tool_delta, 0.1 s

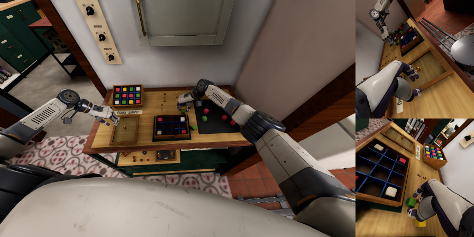R 37 599 498, 0 100 0, -97 0 22, 21, tips 15 22 124, 15 71 126, 7 44 74, -10 41 66, -21 39 59. L -379 573 373, 0 100 0, -99 0 -12, 25, tips 14 -27 124, 24 -67 125, 7 -67 126, -10 -40 66, -21 -39 60. Base. Camera 643, 0 81 58, 100 0 0

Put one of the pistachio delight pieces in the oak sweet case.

R500500500500500500491t500506500i500494500m500500500r500500500l500500500 L500500500500500500501t500500500i500499500m500500500r500500499l500500500
